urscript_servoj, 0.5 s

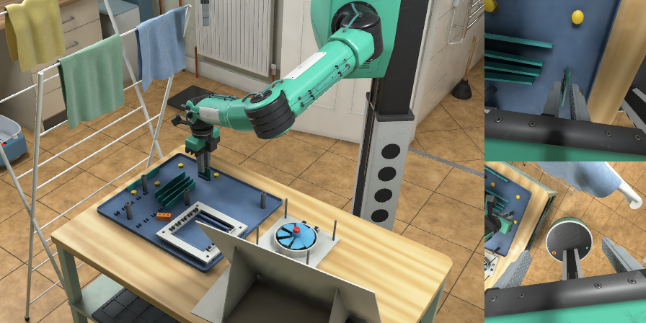R joints 108 25 -86 105 -71 97 -98, 500 -39 1296, 0 0 -100, 0 -100 0, 110. L joints 77 47 -108 106 73 -67 23, 521 235 910, 0 0 -100, -65 -76 0, 15. Torso joints 779. Base. Camera 503 1781 2018, -5 -82 -58, -100 6 1
servoj([1.8927, 0.4340, -1.5058, 1.8294, -1.2372, 1.6863, -1.7171]) # right
rq_move(0) # right
servoj([1.3476, 0.8179, -1.8764, 1.8445, 1.2734, -1.1728, 0.4022]) # left
rq_move(220) # left
set_torso([0.779])
set_base([0.000, 0.000, 0.0000])

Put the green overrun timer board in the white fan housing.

servoj([1.8912, 0.4342, -1.5068, 1.8308, -1.2389, 1.6847, -1.7165]) # right
servoj([1.3483, 0.8126, -1.8915, 1.8358, 1.2714, -1.1570, 0.4030]) # left
rq_move(255) # left
set_torso([0.780])
set_base([0.000, 0.000, -0.0005])
